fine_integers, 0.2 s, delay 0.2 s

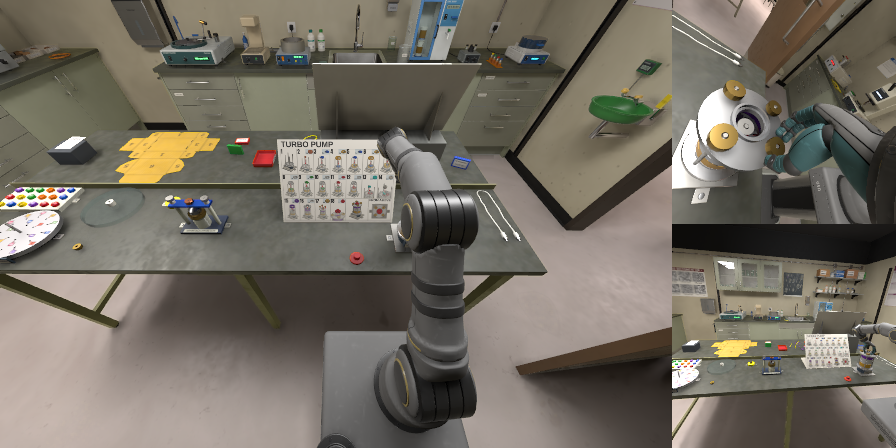R 490 -89 200, -3 -4 -100, -52 -86 5, 30, tips 14 18 104, 20 61 105, 6 61 105. Base. Head 0 50. Camera 18 159 687, 64 0 -77, 0 -100 0
49003,-8850,19990,29839,-8286,-230,3017,1359,1820,10437,2033,6094,10507,578,6101,10531,0,0,0,13,8724

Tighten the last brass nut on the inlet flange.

48903,-8846,20163,30091,7290,163,3275,1260,1663,10437,2034,6171,10506,574,6176,10531,-6,-23,-4,19,8723
